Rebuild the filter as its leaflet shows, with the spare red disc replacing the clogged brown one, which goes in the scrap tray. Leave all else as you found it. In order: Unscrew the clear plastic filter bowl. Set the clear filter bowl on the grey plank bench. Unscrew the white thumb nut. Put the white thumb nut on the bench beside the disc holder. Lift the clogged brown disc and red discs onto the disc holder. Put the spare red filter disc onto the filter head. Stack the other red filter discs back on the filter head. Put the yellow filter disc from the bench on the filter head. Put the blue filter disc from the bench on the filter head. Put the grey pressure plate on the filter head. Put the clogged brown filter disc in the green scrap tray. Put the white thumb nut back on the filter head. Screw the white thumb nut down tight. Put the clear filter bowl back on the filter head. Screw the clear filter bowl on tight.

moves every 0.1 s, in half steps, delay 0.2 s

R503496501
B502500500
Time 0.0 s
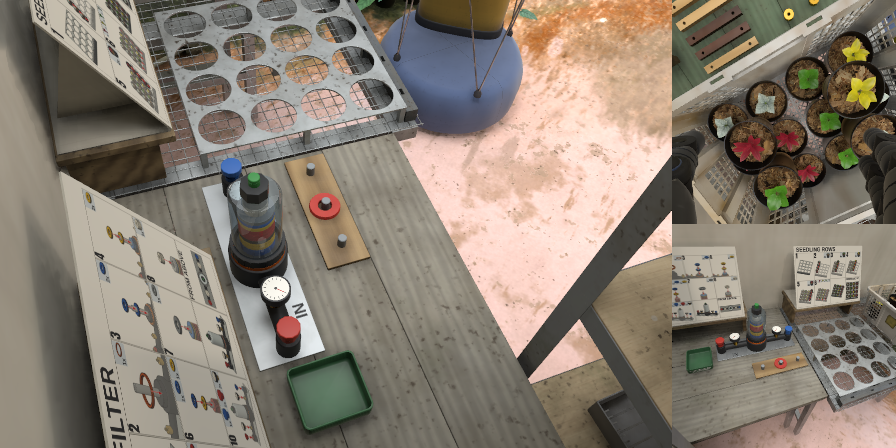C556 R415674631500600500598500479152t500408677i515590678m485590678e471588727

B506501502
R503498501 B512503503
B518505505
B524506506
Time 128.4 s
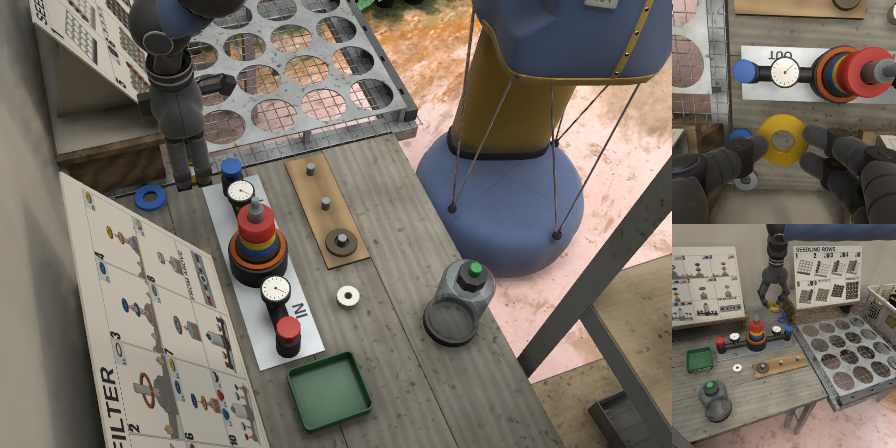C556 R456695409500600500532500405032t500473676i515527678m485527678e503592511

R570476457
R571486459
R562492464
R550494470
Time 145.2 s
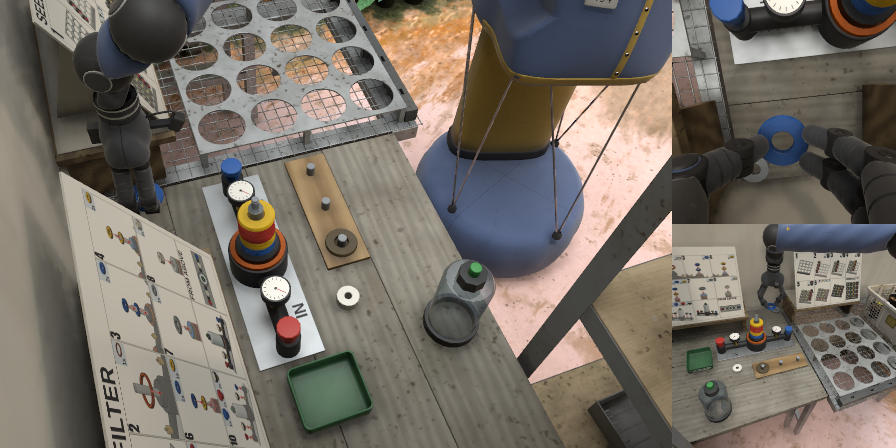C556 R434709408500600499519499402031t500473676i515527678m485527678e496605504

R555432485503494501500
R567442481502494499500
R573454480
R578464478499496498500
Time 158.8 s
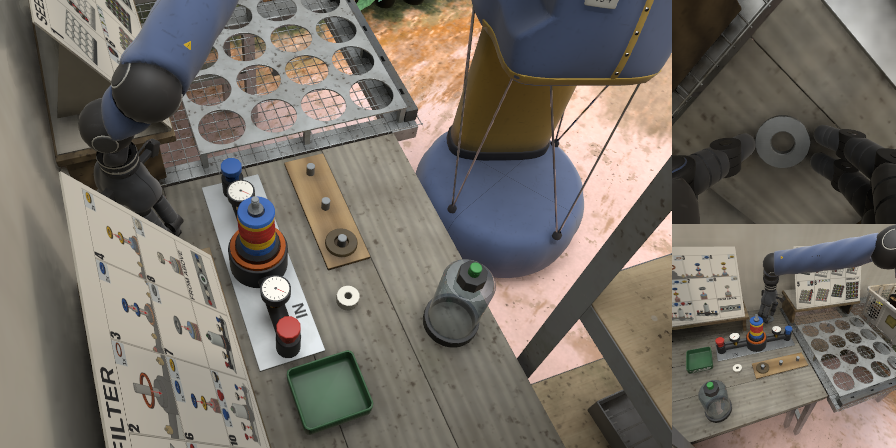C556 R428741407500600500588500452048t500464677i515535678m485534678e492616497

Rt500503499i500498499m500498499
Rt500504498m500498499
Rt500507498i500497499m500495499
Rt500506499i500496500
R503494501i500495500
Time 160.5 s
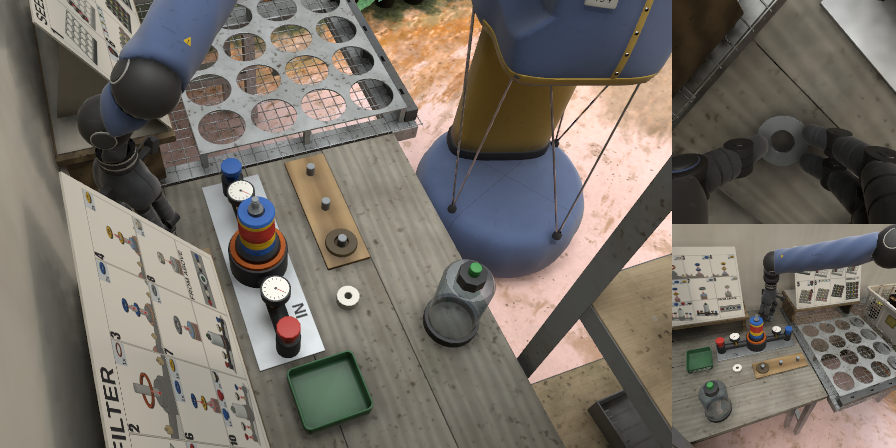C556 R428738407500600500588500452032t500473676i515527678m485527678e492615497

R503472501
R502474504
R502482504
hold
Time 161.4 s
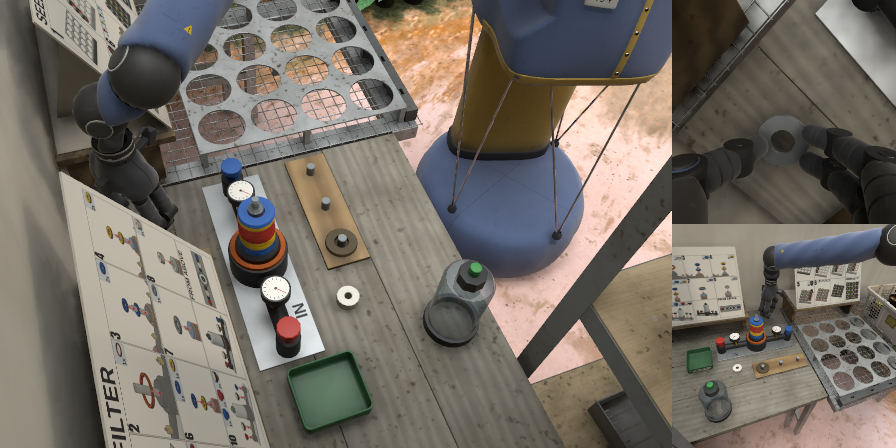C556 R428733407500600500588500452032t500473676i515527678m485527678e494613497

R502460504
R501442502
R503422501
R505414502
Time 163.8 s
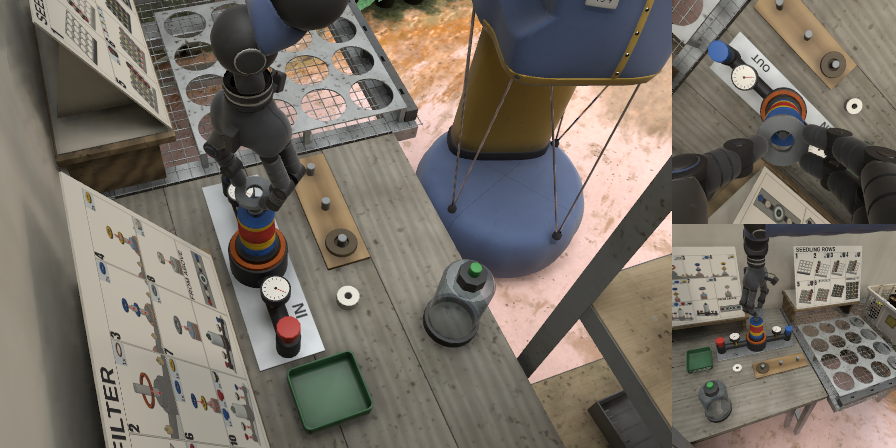C556 R480689394500600500588500452032t500473676i515527678m485527678e512587503

R503504501
R503514501
R503522501
R501524502
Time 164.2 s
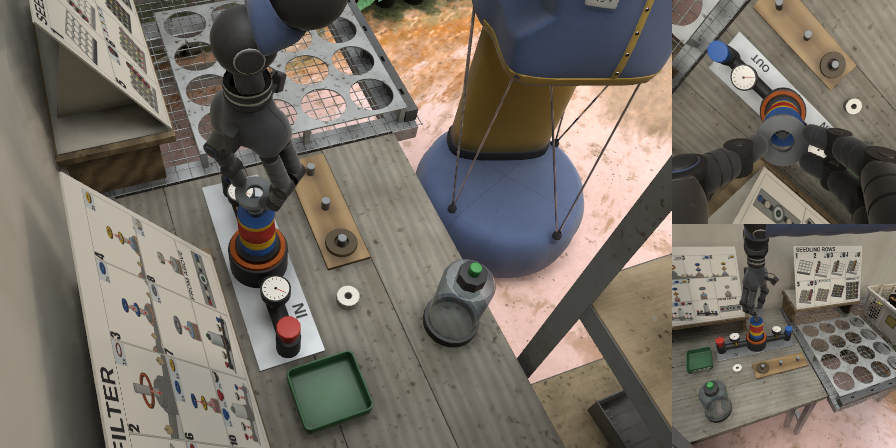C556 R480690394500600500588500452032t500473676i515527678m485527678e511588503

R502526504
R504526503
R504522503
R502514504
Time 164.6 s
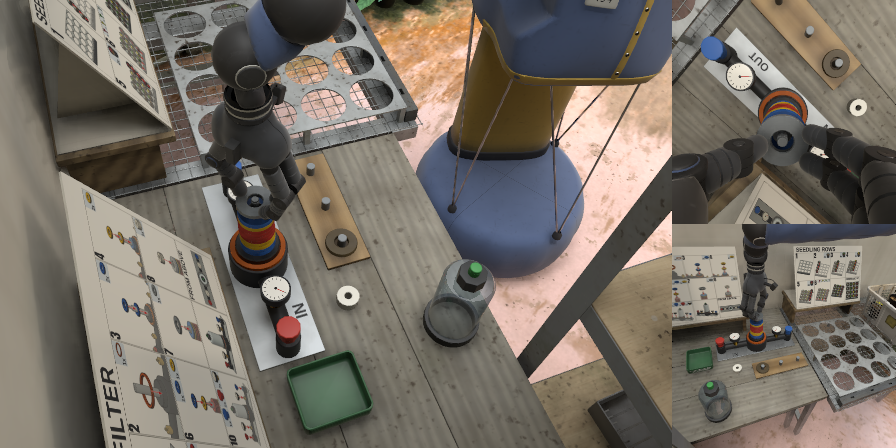C556 R480696394500600500588500452032t500473676i515527678m485527678e509591502

R502506504
hold
R503498501
hold
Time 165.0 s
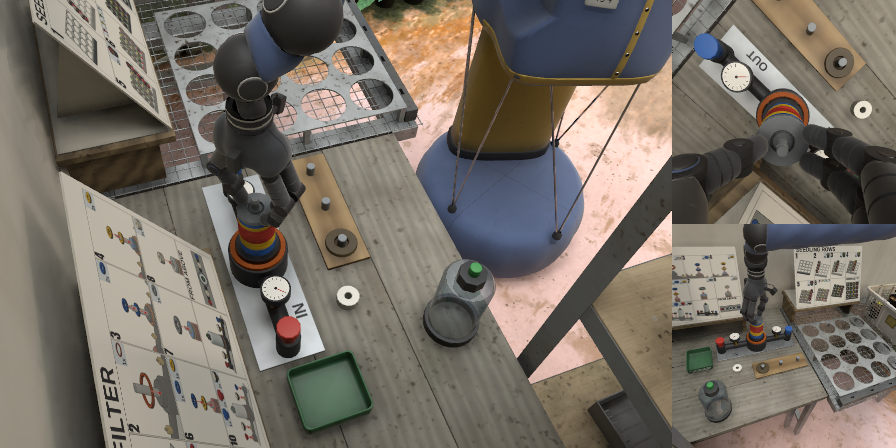C556 R480699394500600500588500452032t500473676i515527678m485527678e507592503

hold
R502498504500498500500t500503499i500499499m500498499
R502498504500496500500t500491500i500509500m500509500
Rt500483501i500516501m500515501
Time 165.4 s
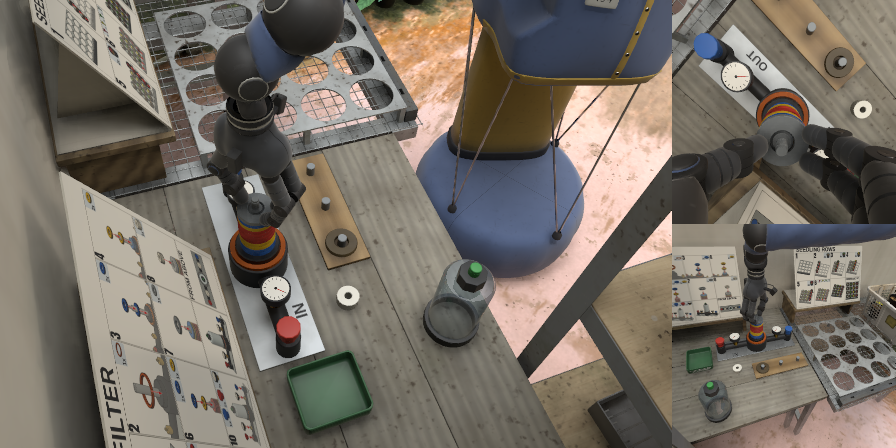C556 R480699394500600500588500452032t500473676i515527678m485527678e508592502

R503494501500496500500t500482501i500515501m500515501
R501484502500488500500t500485500
R504468503500478500500t500495500
R506454504498474501500t500500501
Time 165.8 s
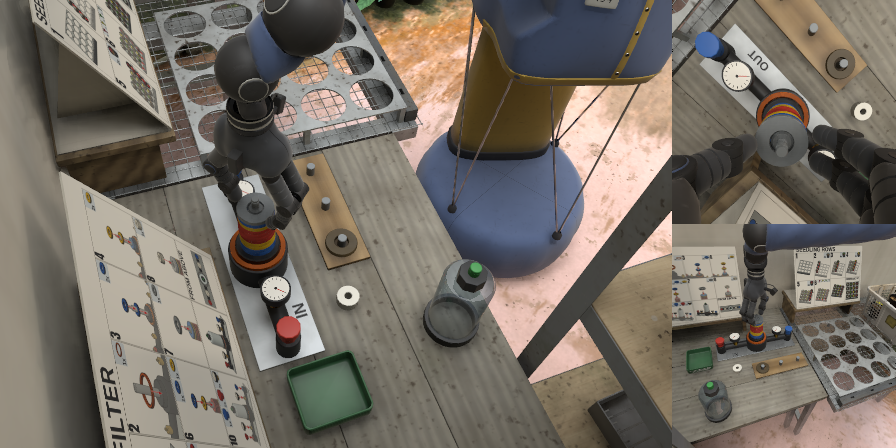C556 R480699394500600501590500455062t500457677i515541678m485541678e509591502

R514450506498472501500t500502500
R539460514500472500500e503492510
R562474520500472500500e490500521
R581496526500474500500
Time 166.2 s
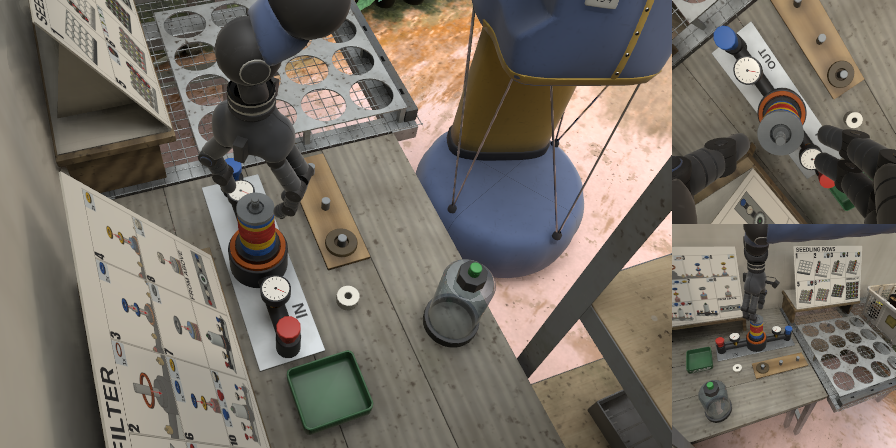C556 R482691395500600500596500474066t500454677i515543678m485543678e512586505

R592512531500474500500
R592532529502474499500
R583550527501472497500
R569570521501472497500
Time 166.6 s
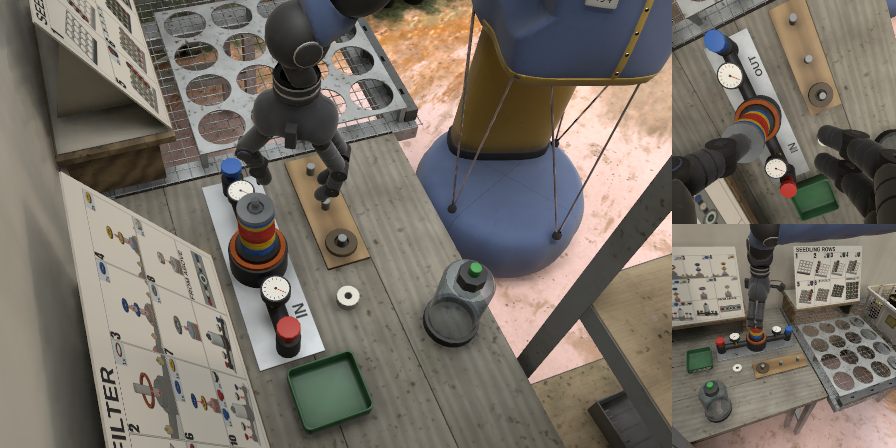C556 R499692400499600500600501493065t500455676i515543678m485543678e510585512

R553582520499472498500
R541590515499472498500
R531594511499474498500
R520598508499474498500
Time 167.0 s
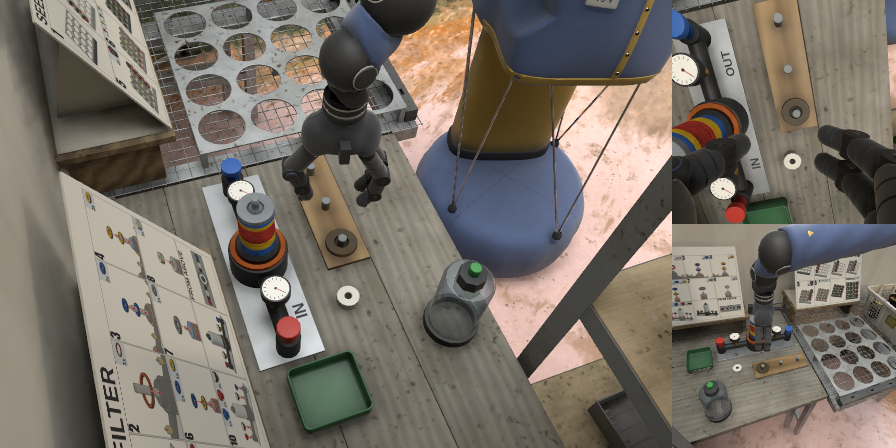C556 R512707404499600500599501514066t500455676i515543678m485543678e505590511

R512596505499474498500
R507588505499482498500
R505574504498490501500
R502548504498496501500
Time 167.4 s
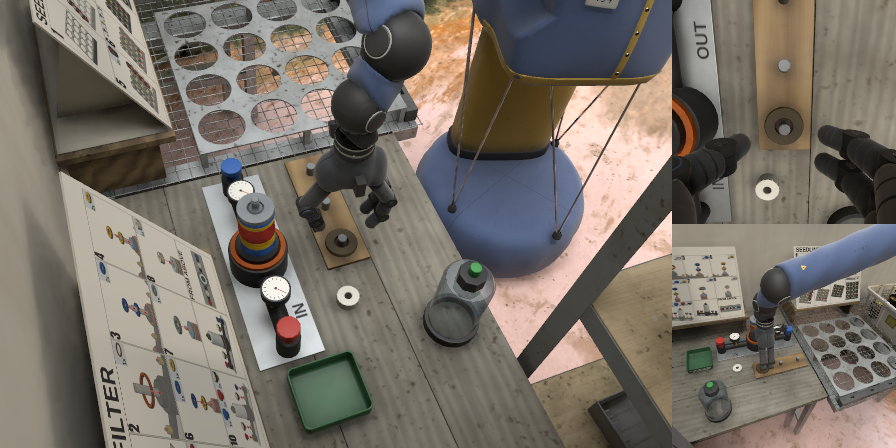C556 R516729405500600501595500532066t500455676i515543678m485543678e501598506

R501524502
R503506501
hold
hold
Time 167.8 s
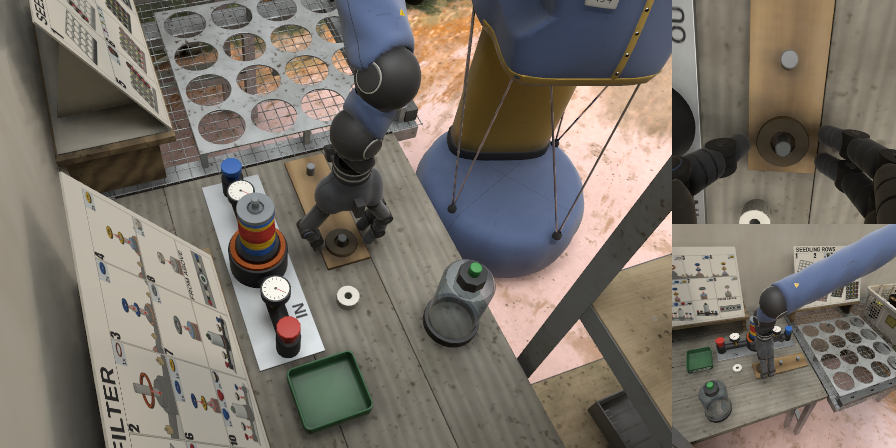C556 R516738405500600500594500535066t500455676i515543678m485543678e499602503

hold
R501496502500502500500t500508500i500491500m500492500
R501498502500504500500t500512500i500488500m500488500
R501498502t500512500i500488500m500488500
Rt500512500i500487500m500488500
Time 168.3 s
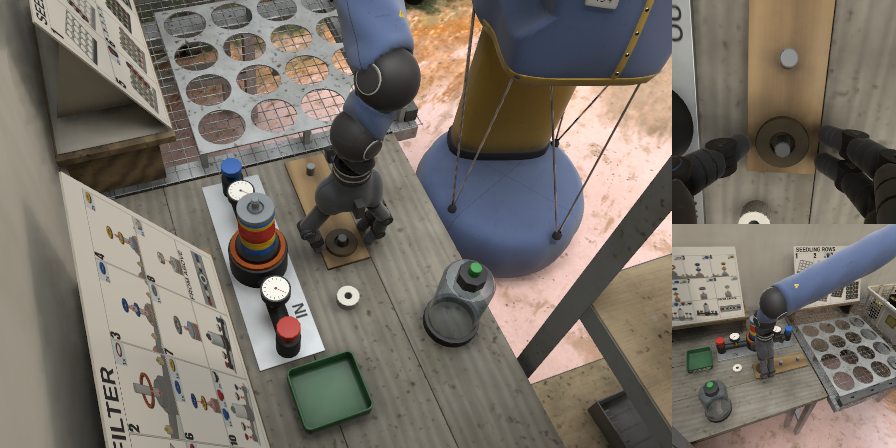C556 R516738405500600500594500534058t500459676i515539678m485539678e499602503

R501496502t500501499i500498499m500499499
Rt500504498i500497498m500497498
hold
Rt500506499i500495499m500495499
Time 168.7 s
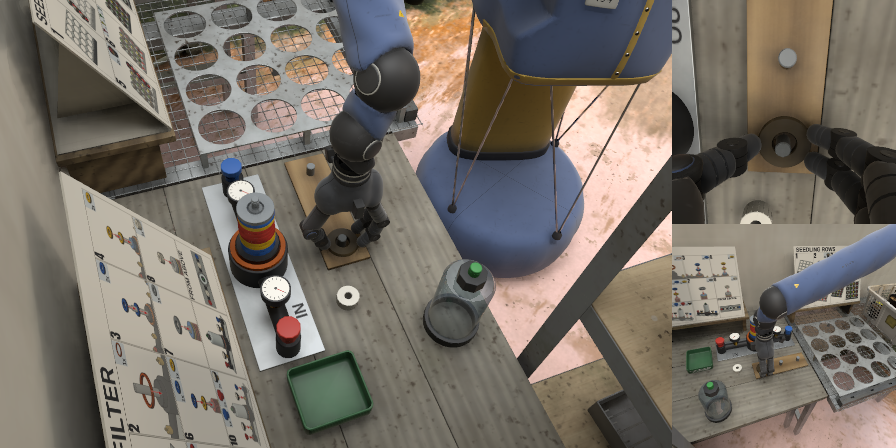C556 R516738405500600500594500533044t500465677i515532679m485532678e499602503

R501496502
hold
R501496502
R503496501t500503500i500496500m500496500
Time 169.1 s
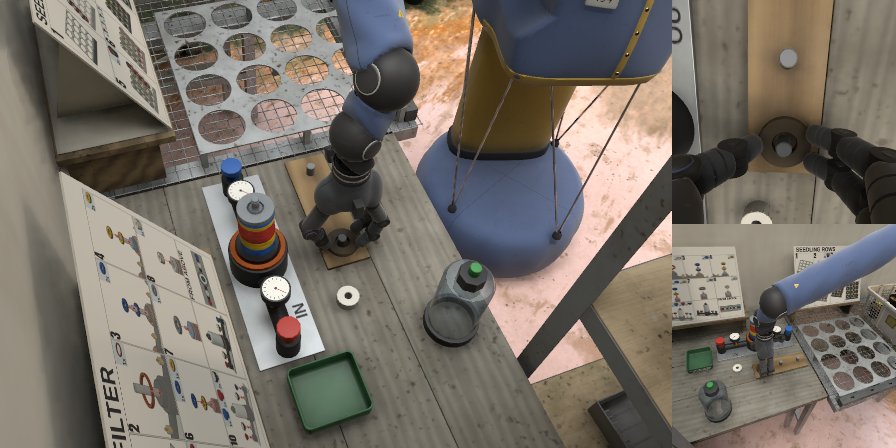C556 R516738405500600500594500533038t500469676i515530677m485530677e499602503

R503496501t500504500i500496500m500496500
Rt500504499i500496499m500496499
R501494502t500504499i500496499m500496499
Rt500505499
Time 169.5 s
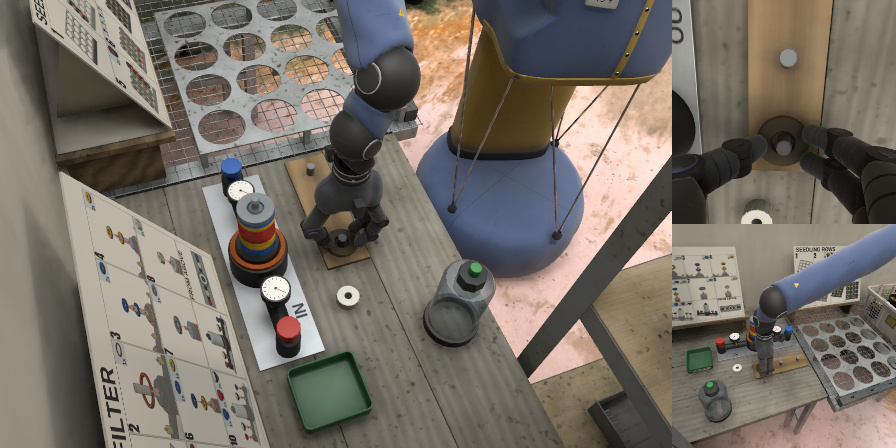C556 R516738405500600500594500533032t500472675i515527678m485527677e499602503

R501492502i500495499m500495499
Rt500507498
R504490503i500494498m500494498
R504486503t500508497
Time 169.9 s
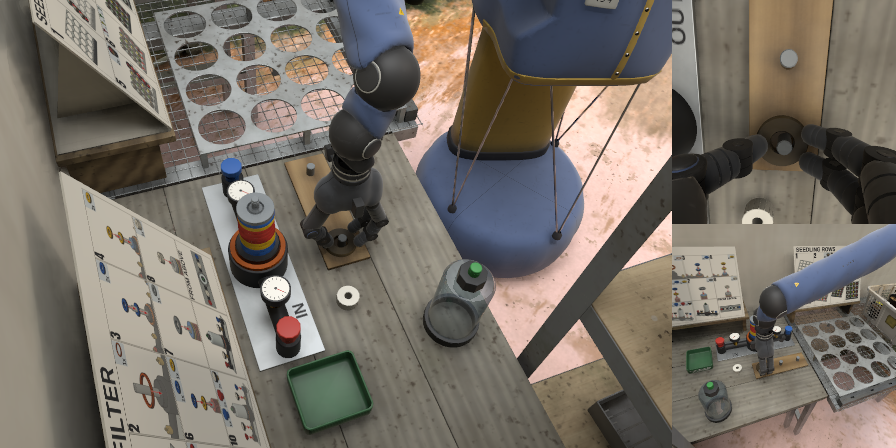C556 R515737405500600500594500533032t500472676i515526678m485526677e499601504

R503480501
R501476502
R501474502
R501474502
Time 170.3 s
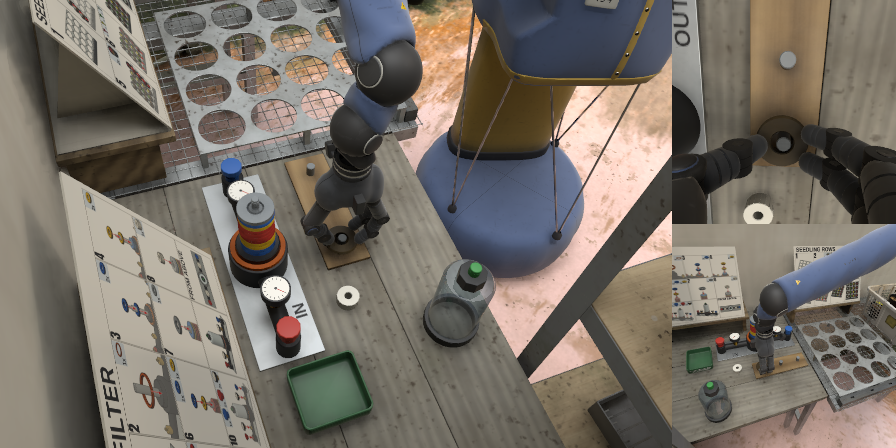C556 R516734405500600500594500533032t500472676i515526677m485526677e500600505

R501482502
hold
hold
hold
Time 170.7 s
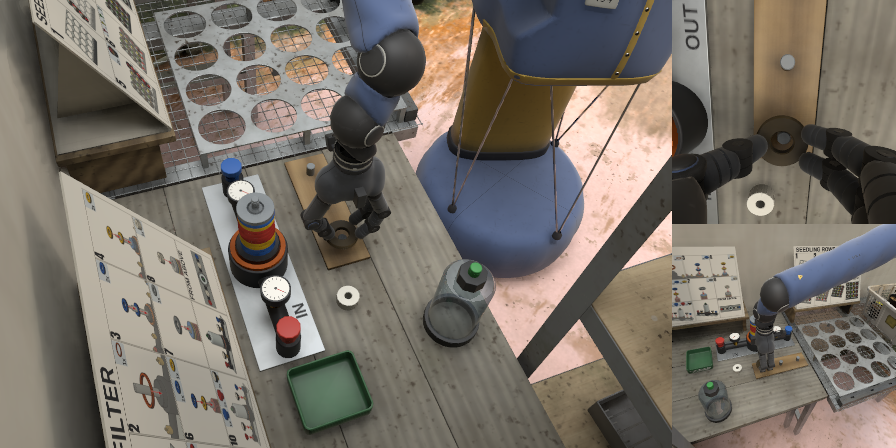C556 R515731405500600500594500533032t500472676i515526677m485526677e500598506

R503488501
R502478499
R503470487
R501466470
R498466447
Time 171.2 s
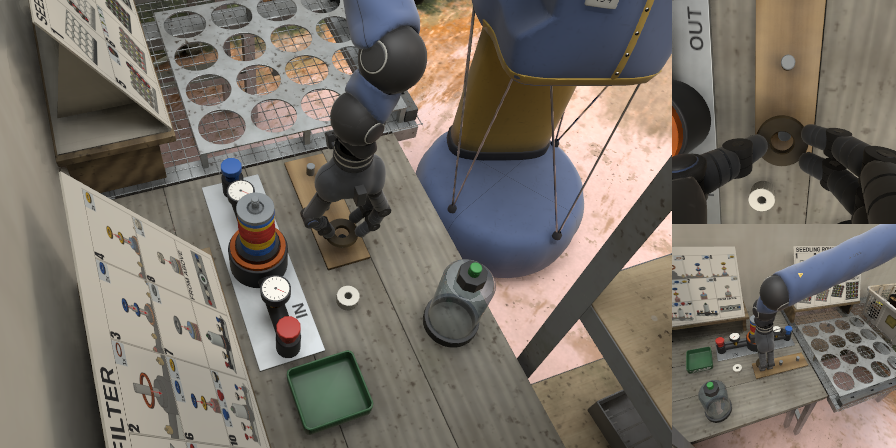C556 R516728404500600500594500533032t500472676i515526677m485526677e502597506

R495472428
R495480415
R495484411e523526423
R495488411e519536423
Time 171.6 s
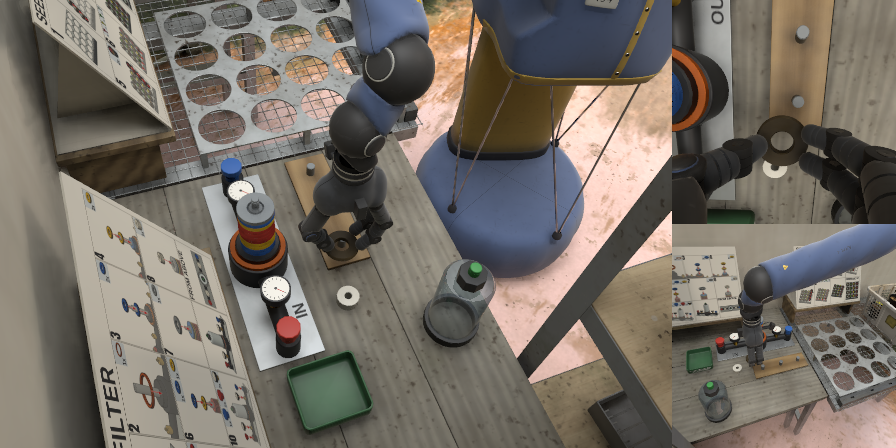C556 R515723389500600501594500533032t500472676i515526677m485526677e509595494

R492492410e527532421
R494494409e527540417
R494496409e530544415
R494500409
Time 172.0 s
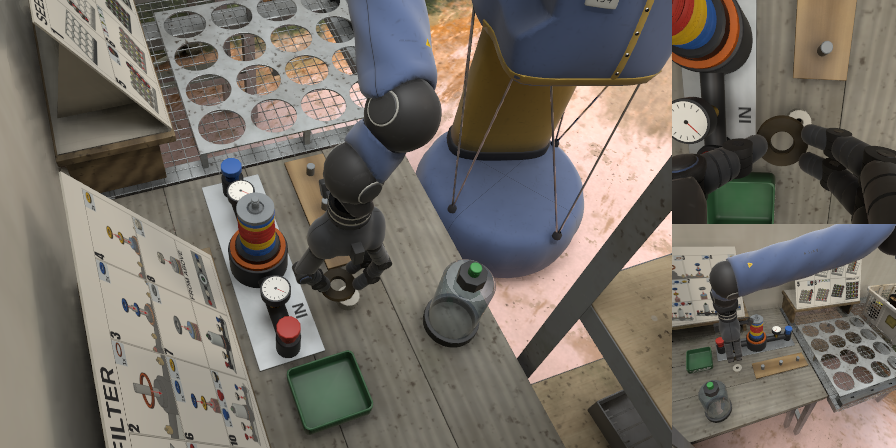C556 R513721370500600501594499533032t500472676i515526677m485526677e515601478

R495502408
R495506411
R493510416
R494518431
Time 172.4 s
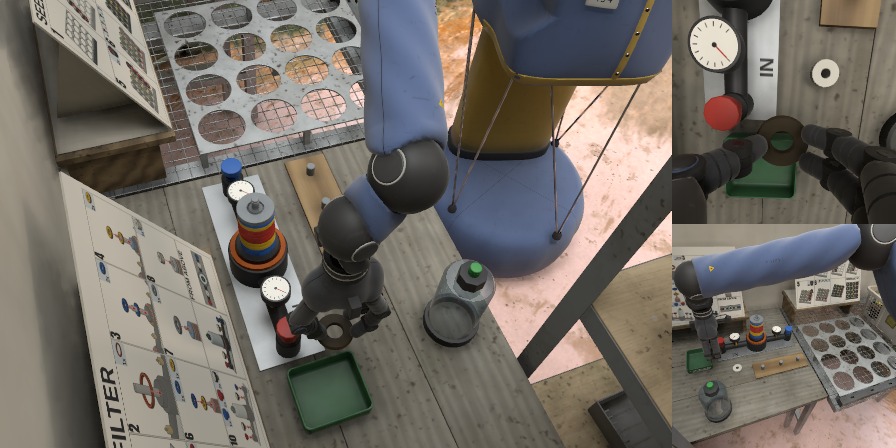C556 R512722350501600501594499533032t500472676i515526677m485526677e527608460

R498522447
R499520471
R500514491
R500506500
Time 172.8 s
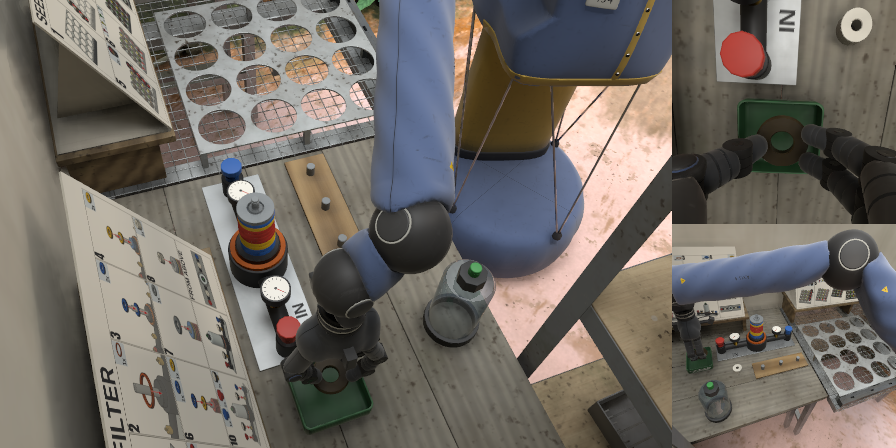C556 R511728337500600501594499533032t500472676i515526677m485526677e534616449

hold
hold
hold
R504506498
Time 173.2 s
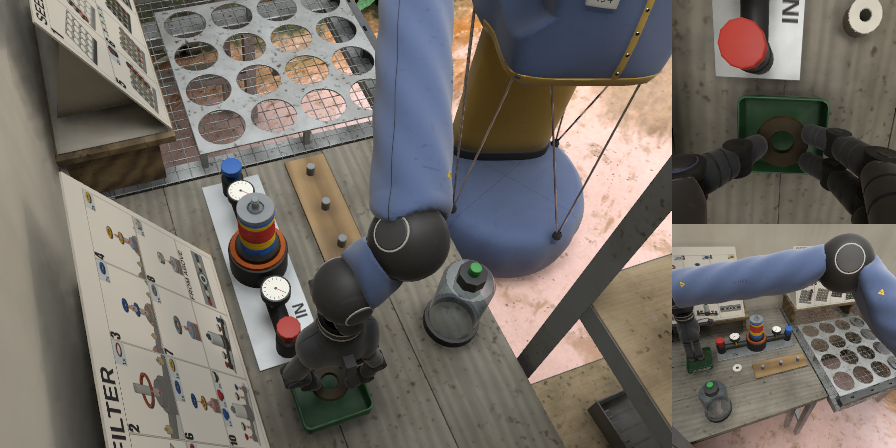C556 R511729337500600500594500533032t500472676i515526677m485526677e534617448

R504518495
R503536496
R501542502
R502534504
R502520504
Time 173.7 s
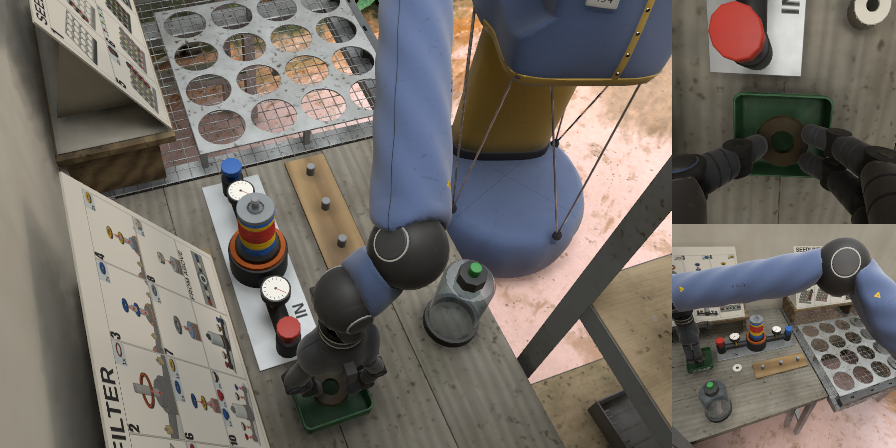C556 R511735336500600500594500533032t500472676i515526677m485526677e533621447

hold
hold
hold
hold
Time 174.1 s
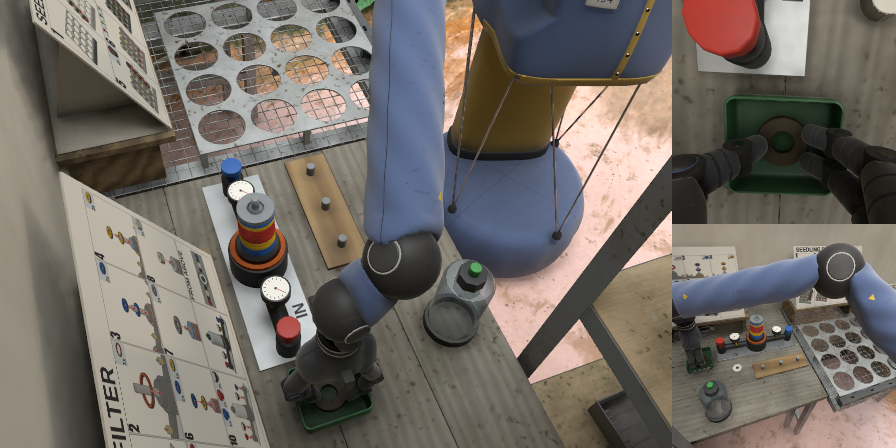C556 R511739336500600500594500533032t500472675i515526677m485527677e532622447

R503498501500498500500
R503498501500496500500t500505499i500496499m500497499
R503498501500496500500t500499500i500501500m500501500
R502494504t500495501i500505501m500505501
R502482504
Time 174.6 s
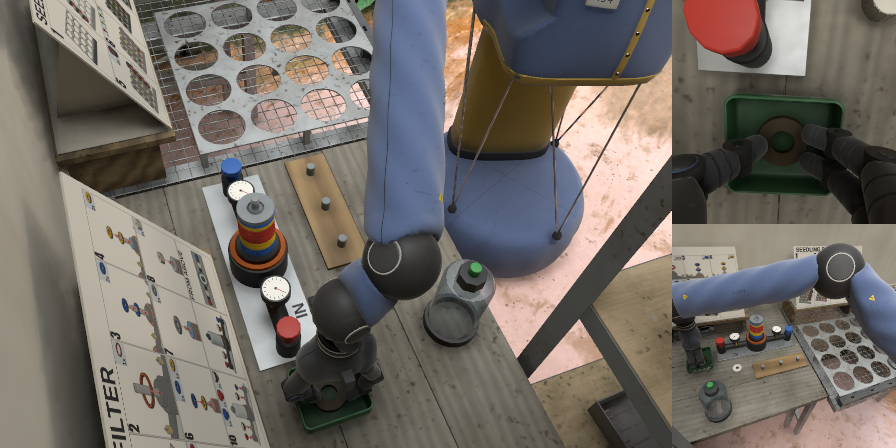C556 R511739336500600500594500535032t500472675i515527677m485527677e532622446

R502470504498498501500t500494502m500505501
R504462507498492501500t500498500m500502500
R503466514500484500500
R506476529500474500500
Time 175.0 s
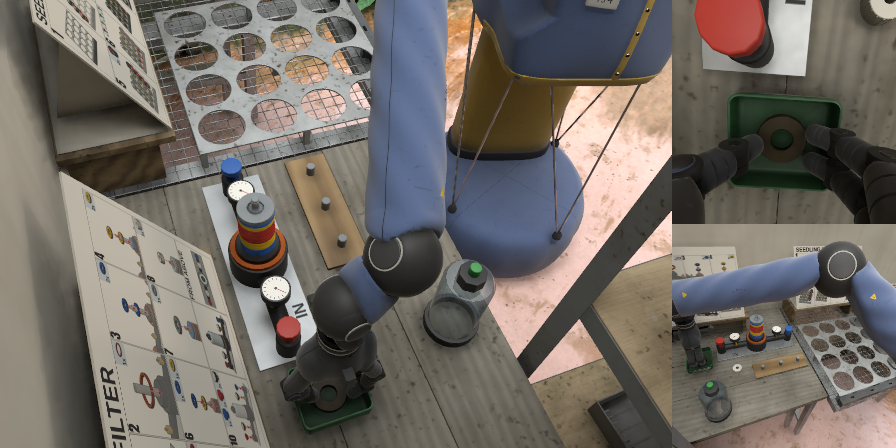C556 R511735336500600500593500537042t500467677i515531678m485531678e532619448

R509486545500466500500
R511490553500462500500e474480533
R511490553500462500500e465492533
R513494552502462499500e464500530
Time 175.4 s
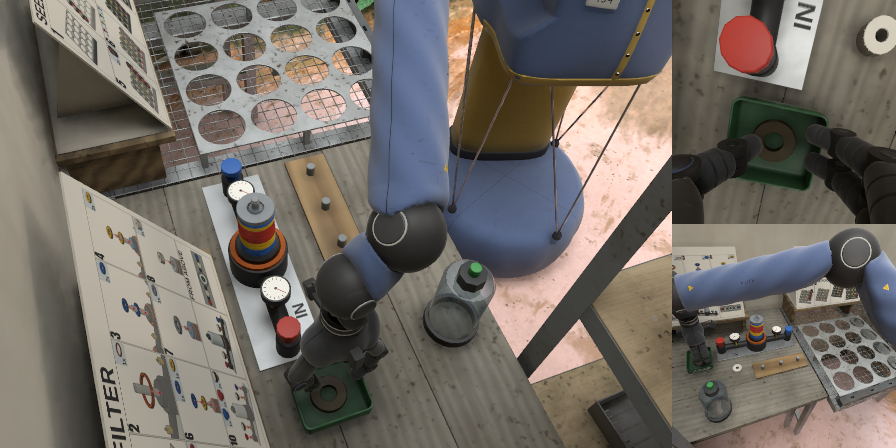C556 R512732343500600500584500555042t500467676i515531678m485532678e529612455

R511496553502462499500e460504532
R511496553500462500500e467496533
R510496554500462500500e475492531
R511496553502462499500e469500532
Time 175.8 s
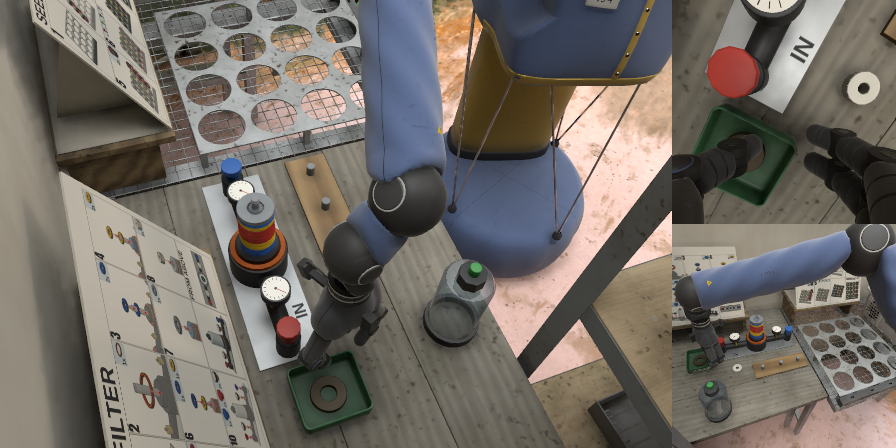C556 R514731354500600499565501576042t500467676i515531678m485532678e520609465

R511496553502464499500e465506529
R510498551500462500500e473498530
R513498552500462500500e483490529
R511500553502462499500e487490527
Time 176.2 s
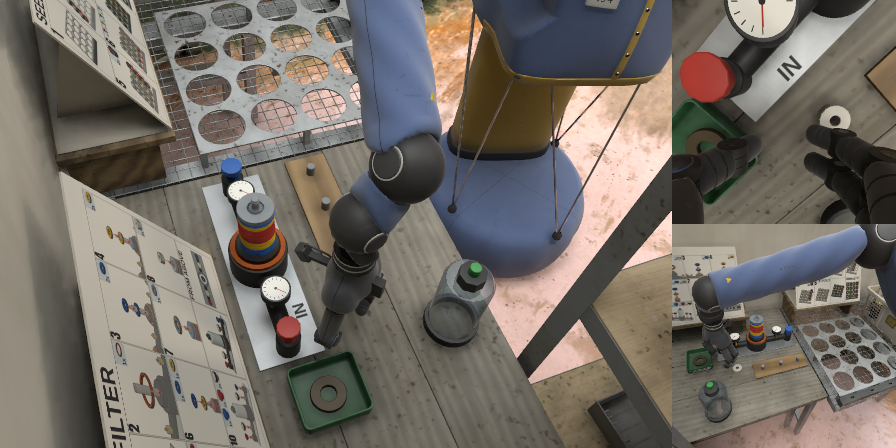C556 R516731364500600499542500591042t500467676i515531678m485532678e513607474

R510502551502462499500
R509504543500462500500
R507508532500466500500
R506504520500478500500
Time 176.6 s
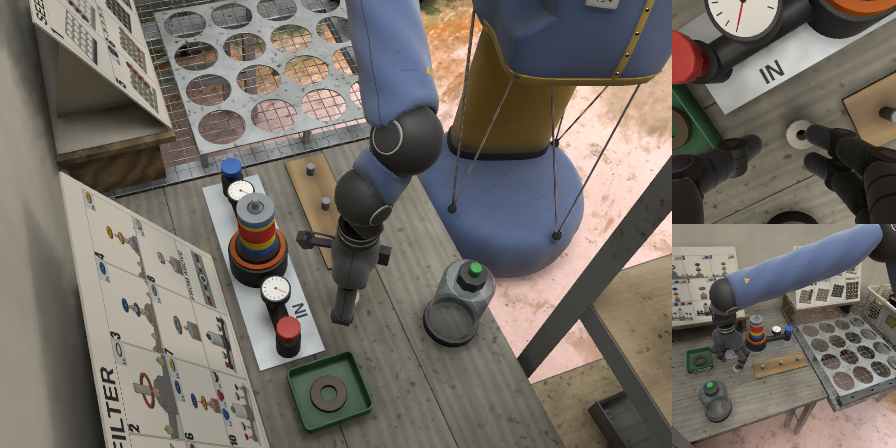C556 R518732375500600500514500599042t500467676i515531678m485532678e510604481

hold
hold
hold
R502510499t500495500i500505500m500505500
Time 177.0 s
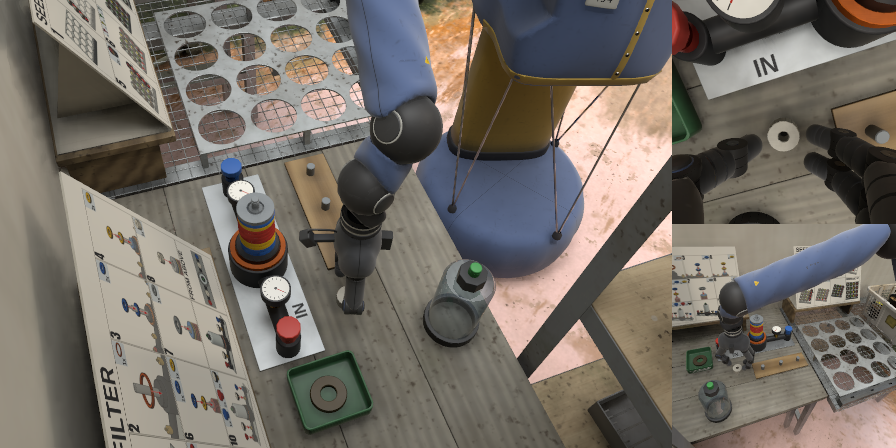C556 R518733378500600499501501600042t500467676i515531678m485532678e510603482

R502524499
R501534502
R501530502
R501516502
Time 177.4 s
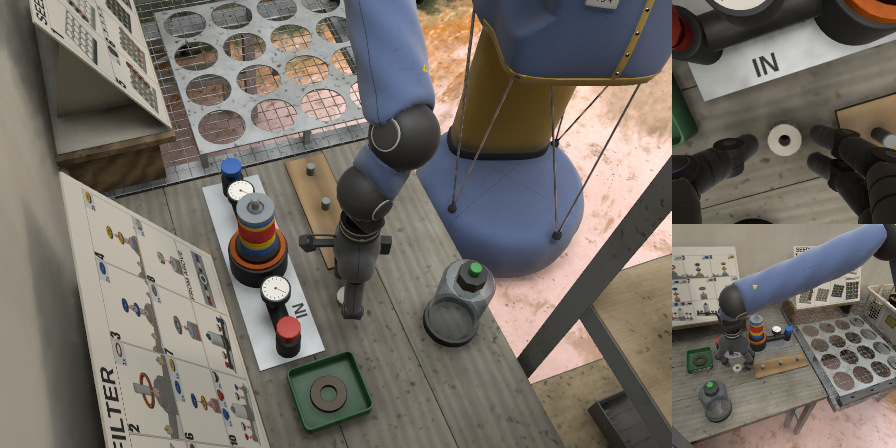C556 R518738378500600500501500600051t500462676i515536678m485536678e510605481

hold
hold
hold
hold
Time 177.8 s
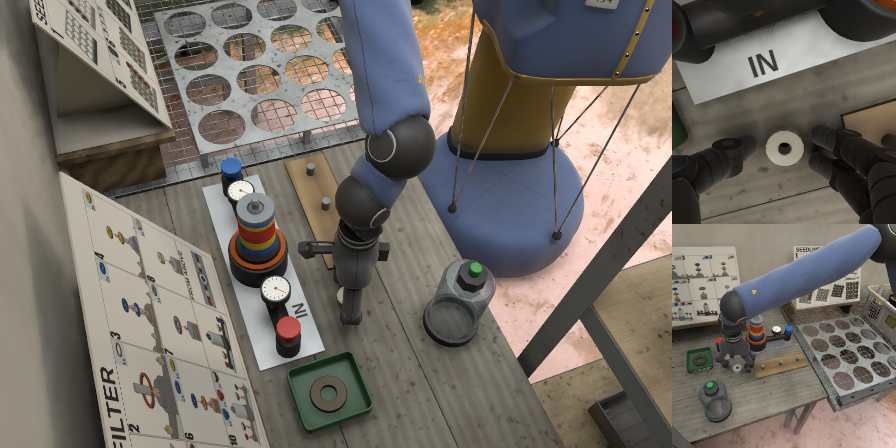C556 R518741378500600500501500600052t500462676i515536678m485537678e509606480

R503498501500498500500t500508500i500491500m500492500
R504498503500496500500t500511500i500487500m500488500
Rt500511500i500487500m500488500
Rt500509500i500494499m500495500
Rt500499500i500499499m500495500
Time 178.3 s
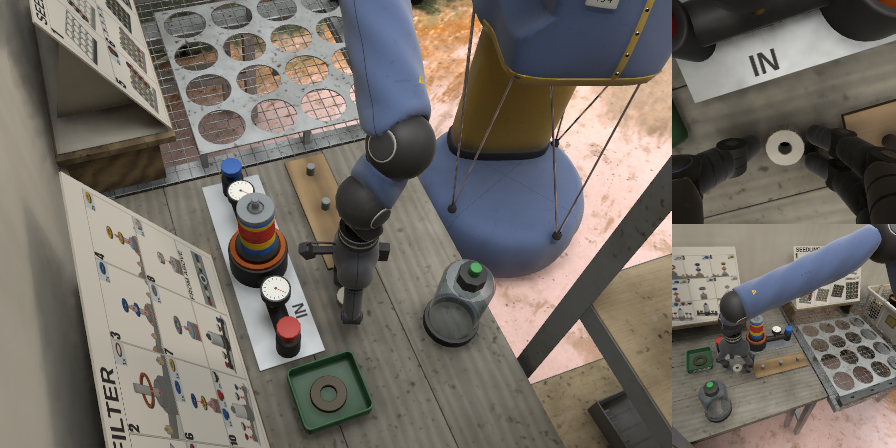C556 R518741378500600500500500600035t500470676i515527678m485528678e509606480

R501494502500498500500t500502499i500496498m500498499
R501482502500484500500t500508497i500491498m500494498
R501464502500470500500t500514496i500489497m500492497
R499432503500464500500t500511497i500491498m500494498e510480511
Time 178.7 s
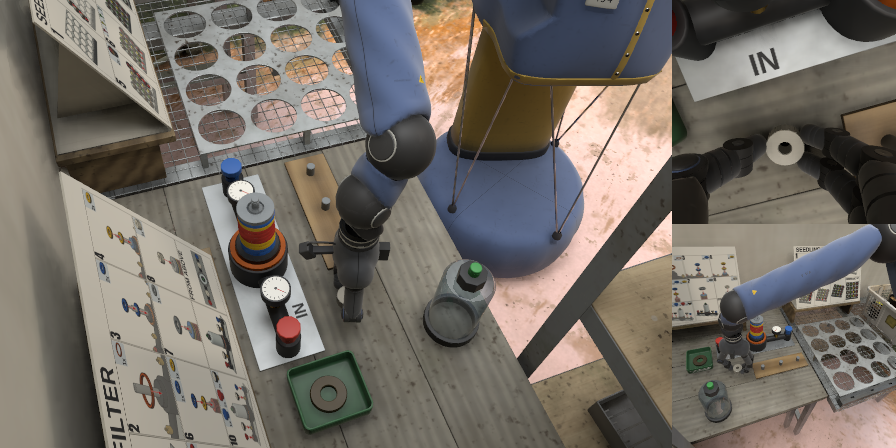C556 R518741378500600500498500600030t500472676i515524678m485524678e510605480

R497404504500464500500t500512496i500490497m500492498e504478521
R492390506500464500500t500513496i500489497m500491498e510470524
R485388510501464502500i500488496m500491497e509472522
R473390514501464502500e507476523
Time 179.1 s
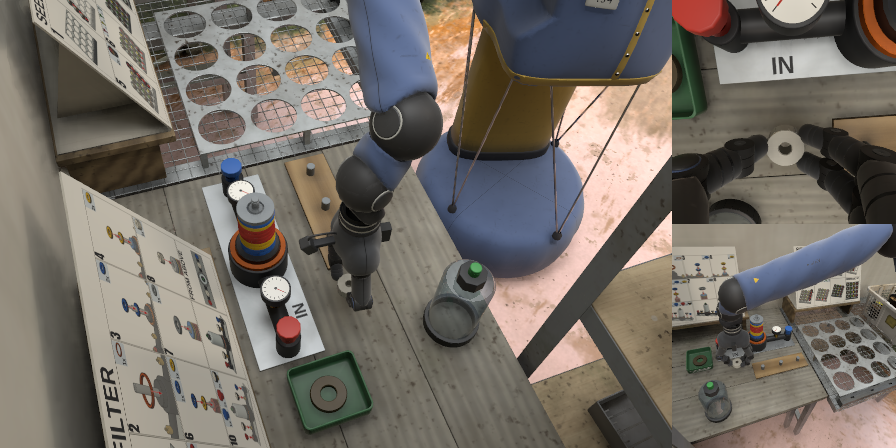C556 R517726378501600499472501596027t500474676i515524678m485524678e512599486

R462396517501464502500e500482522
R447404525502462499500e503480523
R435416531502462499500e510474524
R421434538501464502500e513474525
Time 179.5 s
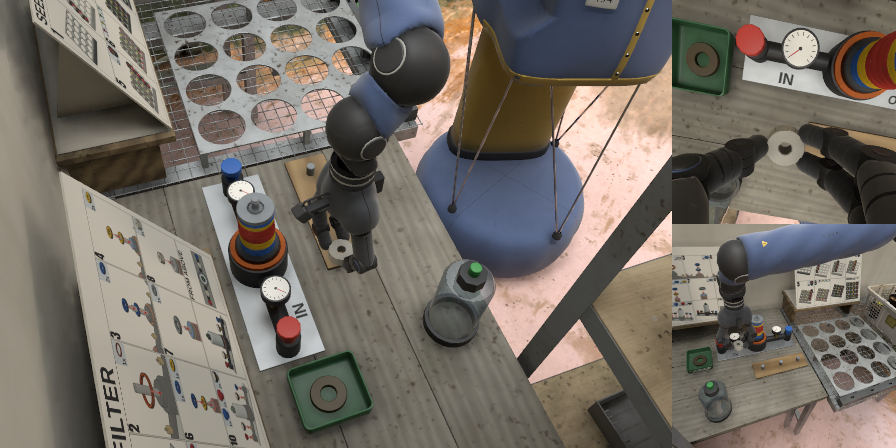C556 R511703381500600499447501585027t500474676i515523678m485523678e511593494

R412450543501464502500e509480522
R408472545501464502500e502488517
R411486541501464502500e497494513
R431494533501464502500
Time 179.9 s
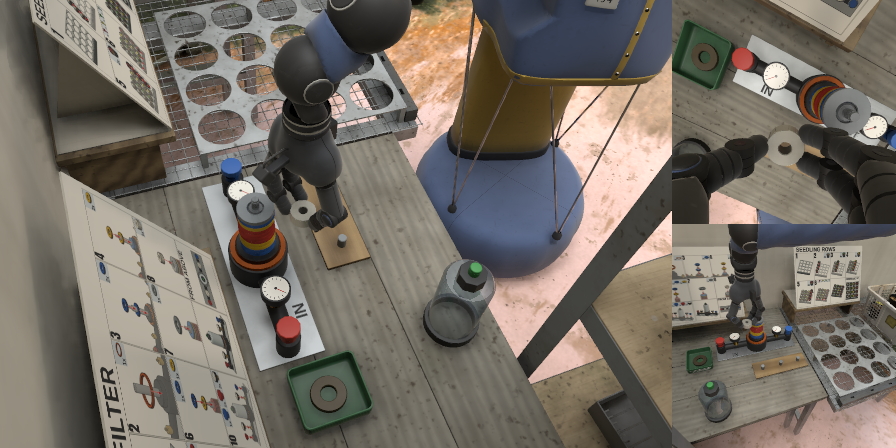C556 R493691389501600499426501568027t500474676i515523678m485523677e512588501

R456496523501466502500
R483496511501478502500
hold
Rt500511496i500490497m500493498
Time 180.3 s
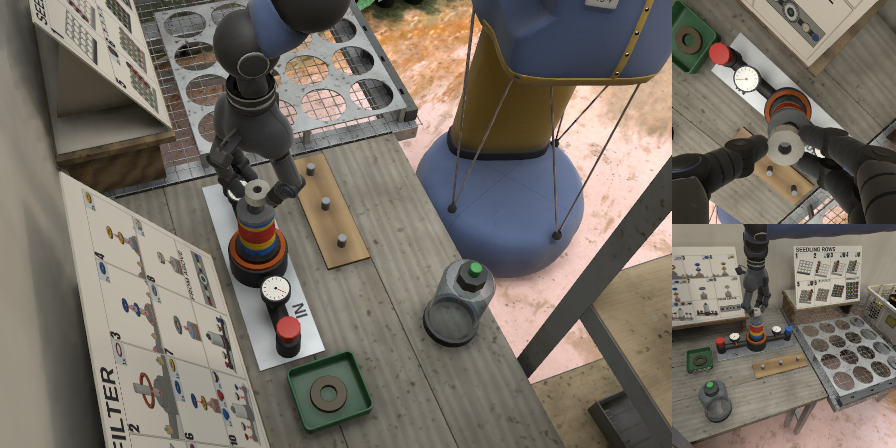C556 R480691394501600500412501547027t500474676i515523678m485523677e513586503

Rt500509497i500492498m500494498
R502498504500498500500
R504500503500488500500
R503504501498476501500
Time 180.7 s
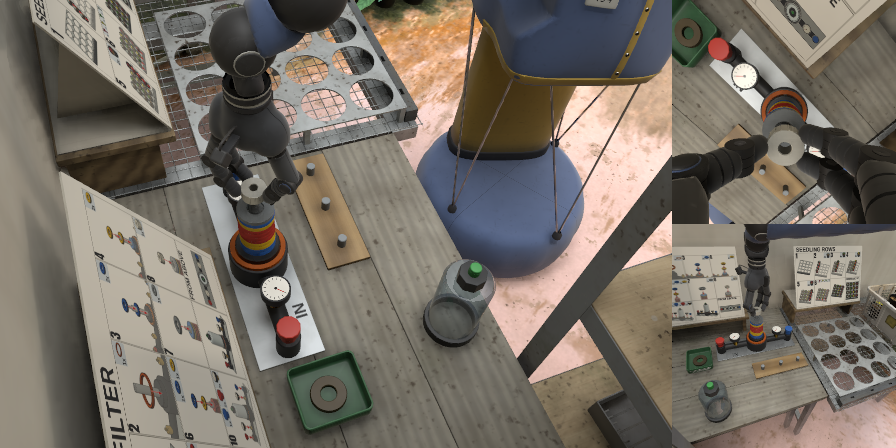C556 R480691395500600500411500546028t500473676i515524678m485524678e513586503

R503506501498472501500
R502506504500470500500t500510497i500491497
R504506503500470500500t500511496i500490497m500492498
R503508501500470500500t500513496i500489497m500491498
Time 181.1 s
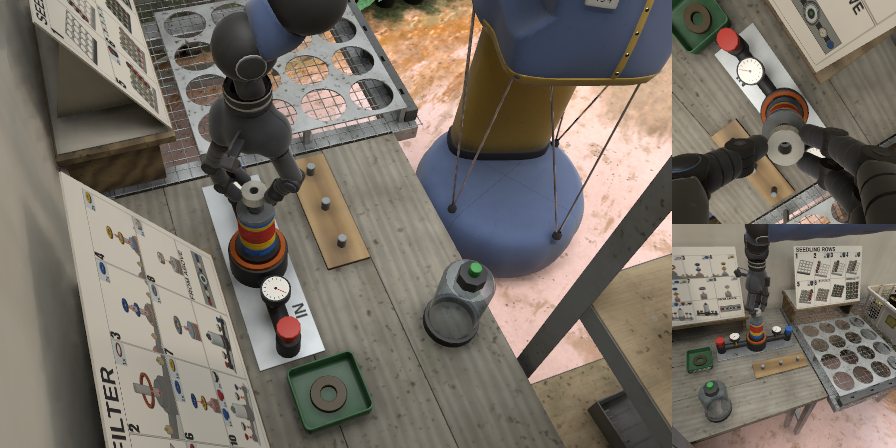C556 R480693395500600500404500528028t500474676i515524678m485524678e515585503

R501508502498472501500t500513495i500488496m500490497
R502510504498474501500
R502508504500482500500
R503506501t500511496i500490497m500492497e490514489
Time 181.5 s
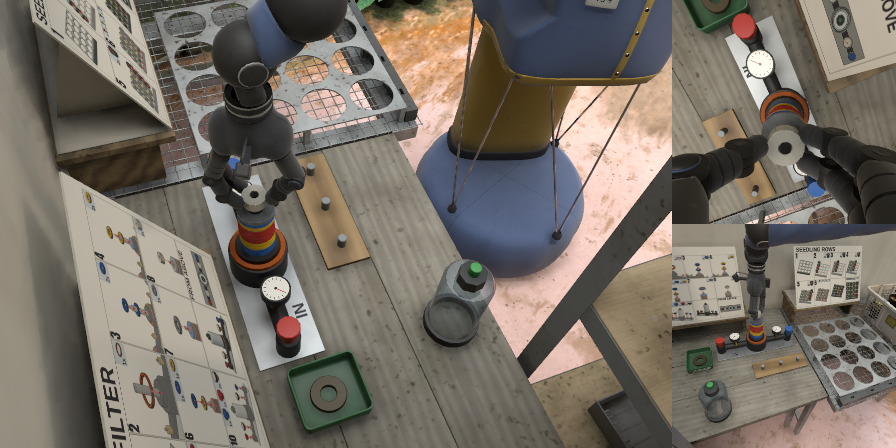C556 R480695395500600500400500507027t500474676i515524678m485523678e516584502

R503502501t500509497i500491498m500493498e487514493
R502500504500508500500i500492498m500494498
R501496502500546500500t500510497
R501498502500586500500t500511497m500493498
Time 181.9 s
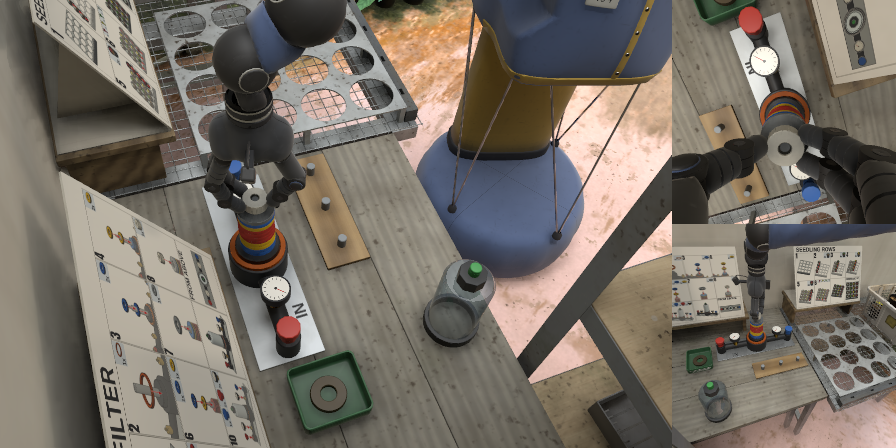C556 R480696394500600500400500506027t500473676i515523678m485523677e515585502

R501498502500606500500t500512497i500491498
R499498503500608500500t500514495i500489496m500491497
R499498503500606500500e463544494
R499498503500606500500i500490497
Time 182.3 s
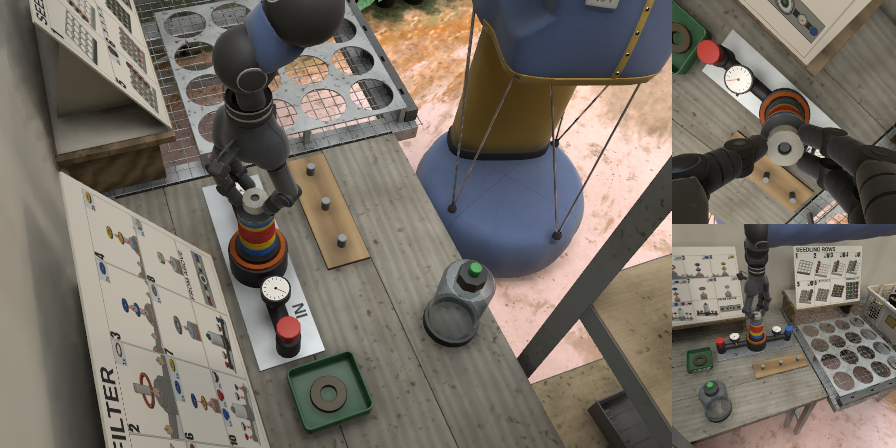C556 R480696394500600500427500568027t500473676i515523678m485523677e508591503

R499498503500606500500
R499496503503606501500
R499496503503604501500
R499498503500602500500e473538491
